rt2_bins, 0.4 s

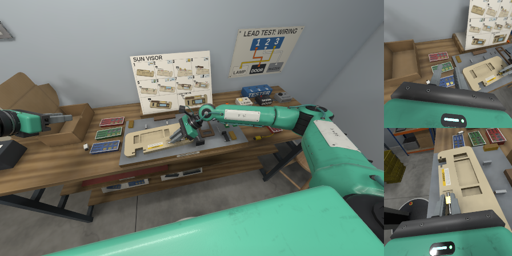R 518 -4 61, -7 78 -62, 100 8 0, 13. L 558 365 239, 73 -34 -59, -42 -91 -1, 30. Base. Head -12 48. Camera 132 -15 560, 65 -14 -74, -20 -98 0

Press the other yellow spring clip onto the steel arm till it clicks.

0 128 128 126 128 128 126 190 128 128 128 128 128 128 186 128 128 128 128 128
